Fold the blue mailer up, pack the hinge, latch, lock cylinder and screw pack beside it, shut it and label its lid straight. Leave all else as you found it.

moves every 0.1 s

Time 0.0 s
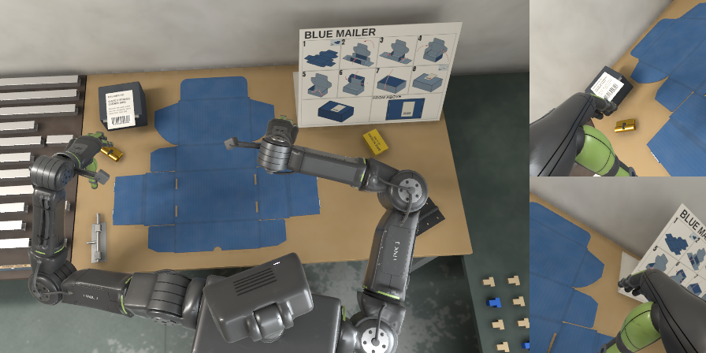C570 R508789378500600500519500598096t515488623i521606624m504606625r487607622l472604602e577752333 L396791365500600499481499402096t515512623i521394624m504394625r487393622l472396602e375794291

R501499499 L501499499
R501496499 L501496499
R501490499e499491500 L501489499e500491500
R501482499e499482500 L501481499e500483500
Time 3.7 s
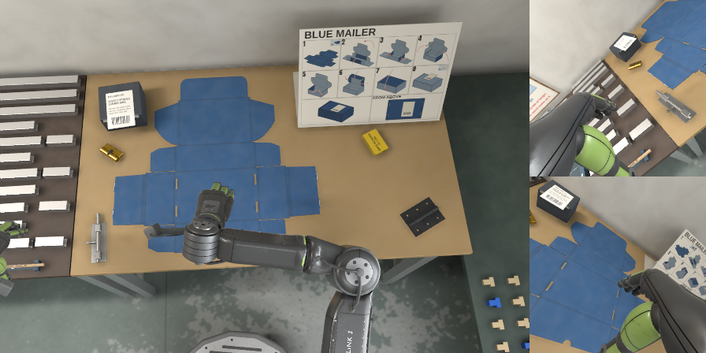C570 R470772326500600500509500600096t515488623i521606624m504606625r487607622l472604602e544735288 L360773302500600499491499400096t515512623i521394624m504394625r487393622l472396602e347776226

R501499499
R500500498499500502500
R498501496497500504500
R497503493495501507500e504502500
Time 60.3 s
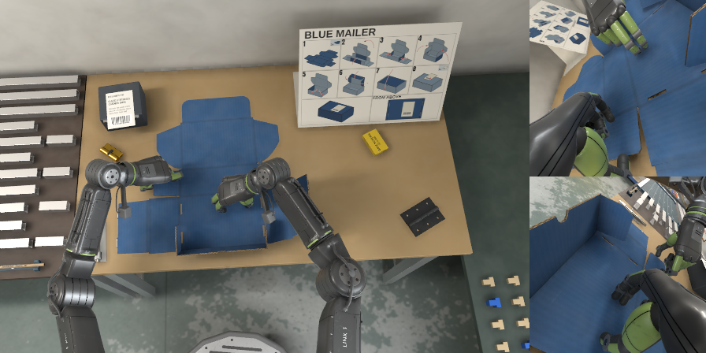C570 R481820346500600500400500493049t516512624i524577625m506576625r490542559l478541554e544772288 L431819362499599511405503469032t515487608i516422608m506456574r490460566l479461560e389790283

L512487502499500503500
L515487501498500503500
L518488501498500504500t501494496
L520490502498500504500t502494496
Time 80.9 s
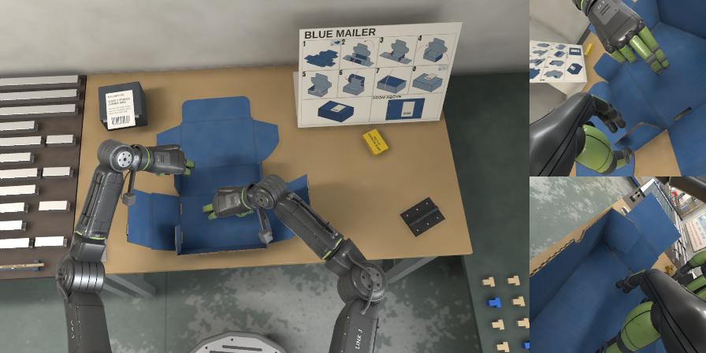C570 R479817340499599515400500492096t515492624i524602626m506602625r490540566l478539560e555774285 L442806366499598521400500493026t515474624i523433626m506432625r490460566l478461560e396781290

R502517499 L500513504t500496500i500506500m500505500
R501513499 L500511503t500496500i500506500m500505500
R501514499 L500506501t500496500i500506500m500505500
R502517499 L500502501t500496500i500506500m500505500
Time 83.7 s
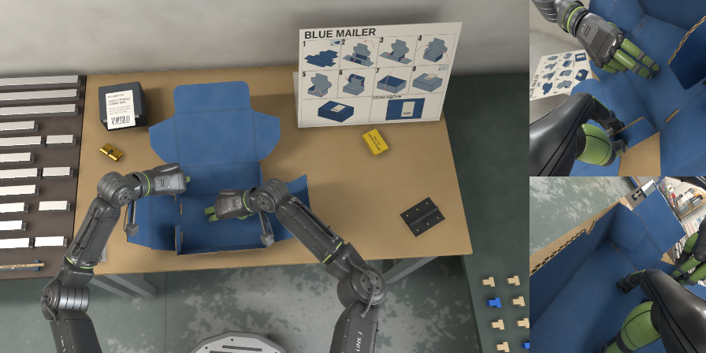C570 R479820340497599517400498492096t515490624i524603625m507602625r490540566l478539560e555776284 L442805358497589546400500493000t514462624i523449626m506448624r490458556l478458551e384791279

L502499480
Ri500498501 L502502480
L502505480
Rt502507502m500502501 L502507481t505487496i498509496r500499500
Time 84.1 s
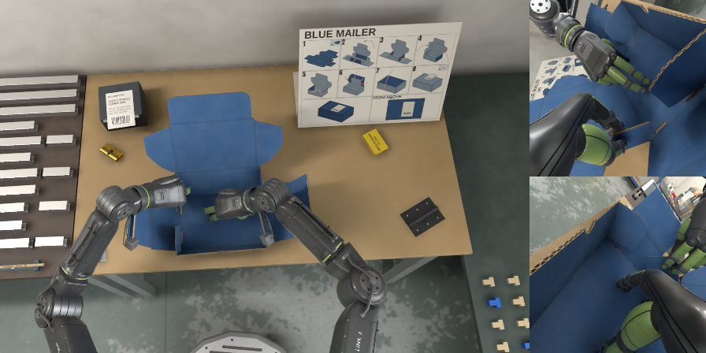C570 R479820340497599516400498492096t515491624i524603625m506605625r490540566l478539560e555776284 L443805349497589546400500493000t513462624i523449626m506448624r490458556l478458551e380793275

Rt501505502m500500501 L502510482
Rt500508502i500496501m500496501r500501498l501501498 L502512483
Rt500512503i500495502m500494501r500500497 L501513486
Rt501514503i500494502m501494501r500500497l501501497 L501513493
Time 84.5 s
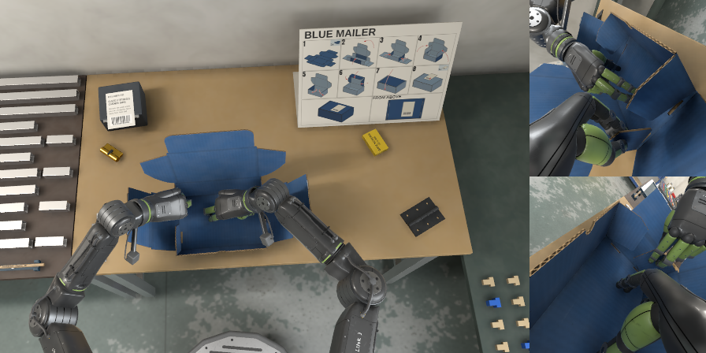C570 R478820340497599516400498492096t514490624i523602626m505604625r490540564l479540558e555776284 L443808342497589546400501493000t513462624i523449625m506449624r490457556l478458551e377796270

Rt501514503r500500497 L501511498
Rt501513503i500495501r500500497l500500498 L500508501499500501500
Rr500500497l500500498
Rt501515504i500494502m501493501r500500497l500500498 L500506502
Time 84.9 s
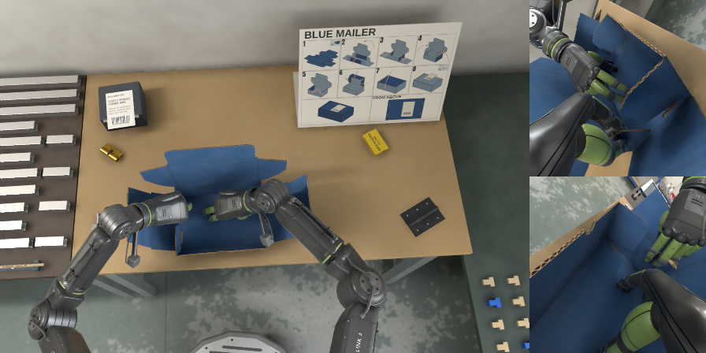C570 R478820340497599516400498493096t514490624i523602625m506604625r490540561l479540556e555776284 L444810341497588547400500493000t514462624i523449625m506449624r490457556l478458551e376797269

Rt501514503m501494501r500501497l500501498 Lt505487495i498509496m500502499
R503511499t501516503i500492502m501493501l500501498
R505498499m501492501r500501498l500501498
R507482498l500501498
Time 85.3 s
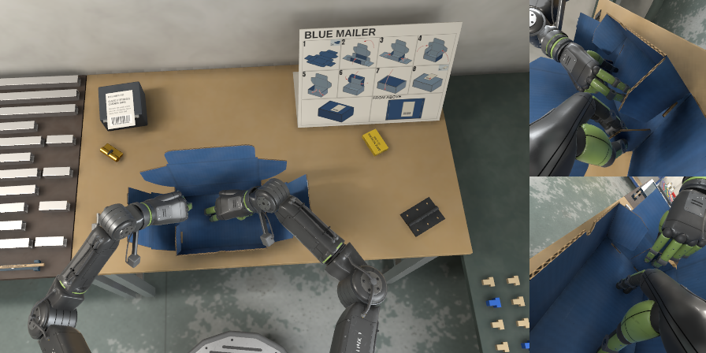C570 R479820339498599516400499493084t513500625i523599626m506599626r490541558l478541553e556776284 L444810341497588547400500493000t514462624i524449625m506448624r490457556l478458551e376797269

R509467497t502509502i500494501m500496500r500501498e509481502
R514458496500500500500t501504501i500497500m500498500e514478500
R521456496499501501500t500487497i501504498m500498499r500499507l501498506e517479498
R529456496499502503500t500495497i501496498m500490499r500498510l501497508
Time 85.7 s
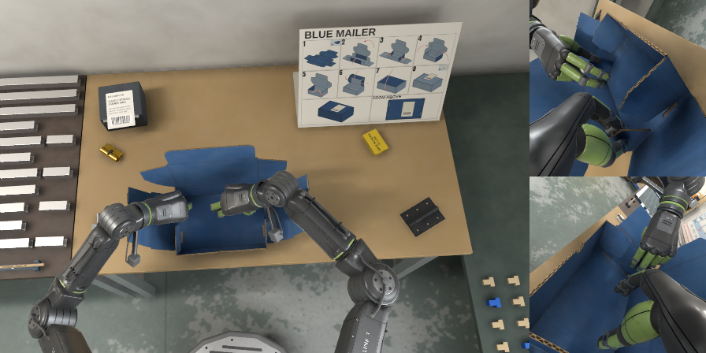C570 R485804338498599515400499493073t515506627i523594627m506595626r490541558l478541553e562768284 L444810341497588547400500493000t515462624i524450625m506448624r490457556l478458551e376797269

R536457497498502506500i500494498
R543460498497503508500t500506499i500492500m500495500
R545465500497503508500t500502499i500496500m500498500l500500501 Li497510496m500501500
R528480500498502505500t500503500
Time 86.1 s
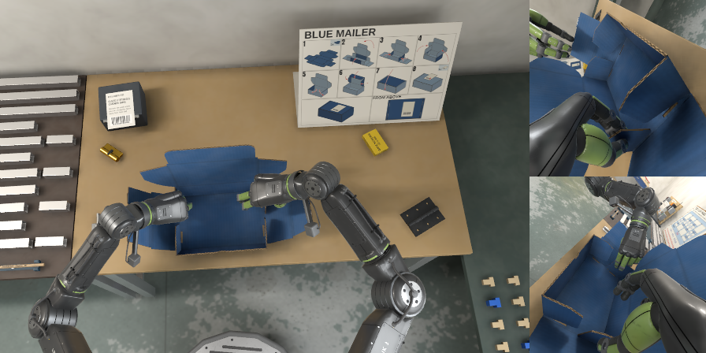C570 R503786338488599512401488498065t515506625i524586626m506586625r490540566l479539559e574764278 L444810341497588547400500493000t515462624i523449625m506448624r490457556l478458551e376797269

Ri500499500m500498500
R499500500500500500500t500509500i500496500m500495500r500501498l500501498
Rt500501500i500499500m500499500r500501500l500501500
Ri500501500m500502500r500500501l500500501
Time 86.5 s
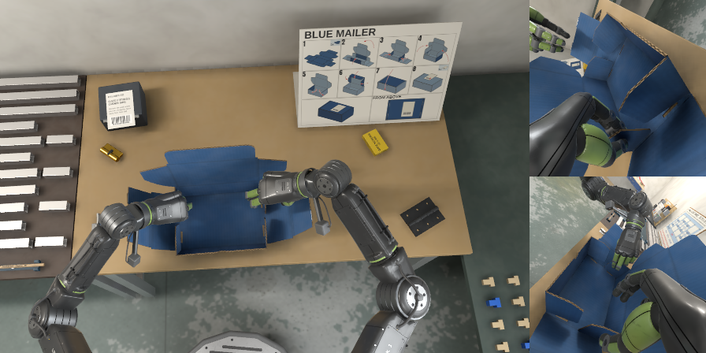C570 R505785338486598512401486499057t515511625i524583626m506583625r490541565l479540558e575764278 L444810341497589546400500493000t515462623i523449625m506448625r490457556l478458551e376797269

R500499499 L500499499500500500500
R500499499t500499500
hold
hold
hold
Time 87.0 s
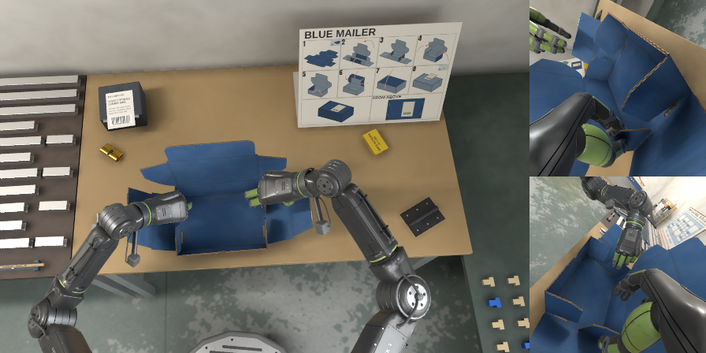C570 R505785338487598512401487499062t515508625i524585626m506585625r490540566l479539560e575763278 L444809341497588547400501493000t515462623i523449625m506448625r490457556l478458551e376796269

R506494499500501502500 L500506499498500501500
R515490499500502503500 L499510499
R531487499499503506500 L499509499498500501500
R546487501497504510500
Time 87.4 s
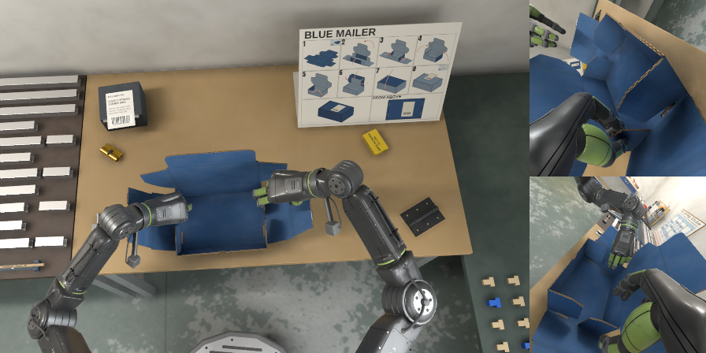C570 R511781338482598512402481501062t515508625i524585626m506586625r490540566l479539560e579764275 L443810341497589546400500493000t515462623i523449625m506448625r490457556l478458551e376797269

R554497502496504512500
R554508502496505512500e521511479
R551517501497505511500e518512481
R548522501497504510500e513512484 L499506501
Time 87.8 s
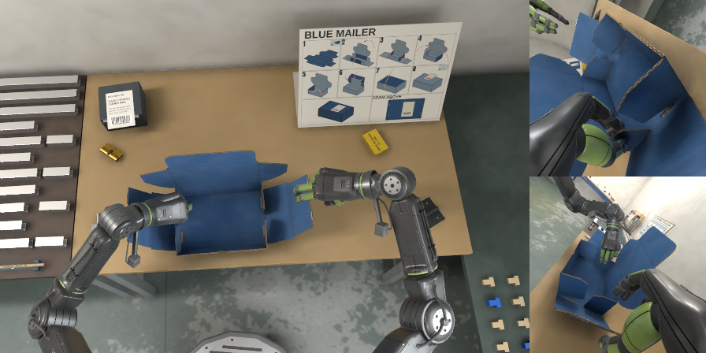C570 R534783338465593509407465510062t515508625i524585626m506586625r490540566l479539560e588768266 L444810341497589546400500493000t515462623i523449625m506448625r490457556l478458551e376797269

R537524501498503508500e507513489 Lt505488496m500502499
R525524501498503506500e503512493
R512524500
R502524500 L499506501
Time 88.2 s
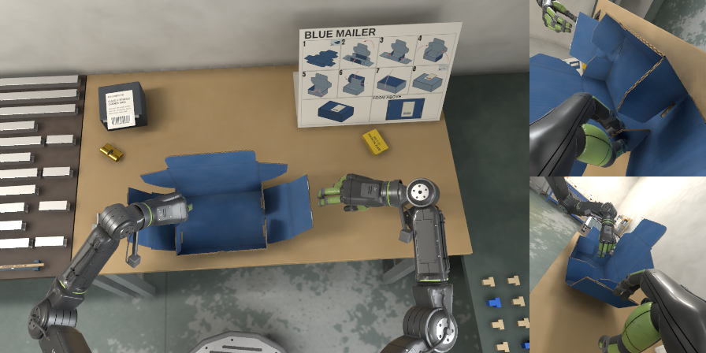C570 R547794338457590507411456515062t515508625i524585626m506586625r490540566l479539560e590774262 L444810341497589546400500493000t515462623i523449625m506448624r490457556l478458551e376797269

R496523500500500500500
R495521500
R497513500
hold
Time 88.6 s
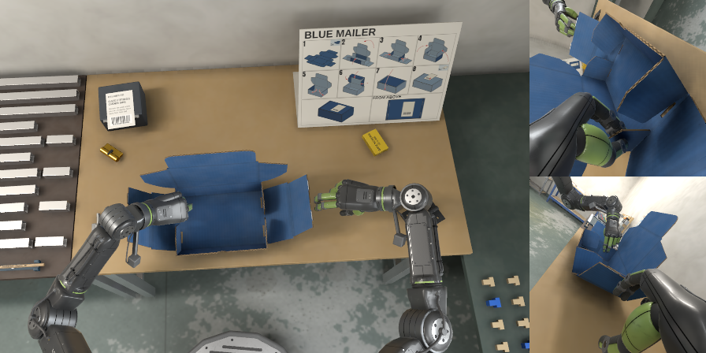C570 R545803338457590507411456515062t515508625i524585626m506586625r490540566l479539560e589778262 L444810341497589546400500493000t515462623i523450625m506448624r490457556l478458551e376797269

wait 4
R499499500
hold
hold
R499499500 L499508501
L499509501
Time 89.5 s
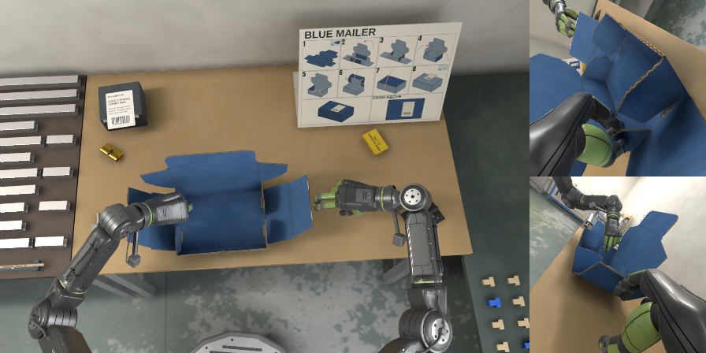C570 R545803338457590507411456515062t515508625i524585626m506586625r490540566l479539560e589778262 L444811341497589546400500493000t515462623i523450625m506448624r490457556l478458551e376797269

L499509501
hold
hold
R489498498
R479496497500501500500
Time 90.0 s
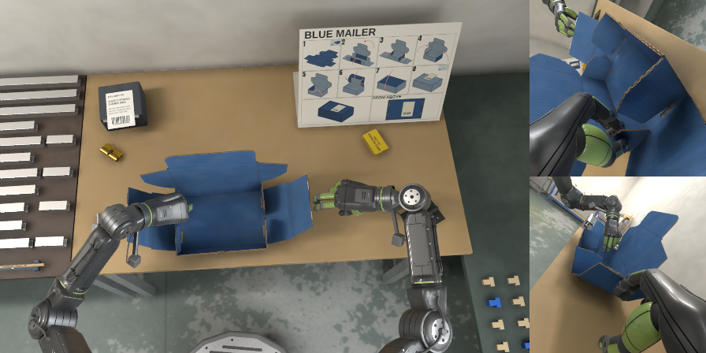C570 R543803338457590507411456515062t515508625i524585626m506586625r490540566l479539560e589778262 L444811341497589546400500493000t515462624i523450625m506448624r490457556l478458551e376797269

R475489497
R474482497
R472480497e500494504
R470482498e498494505
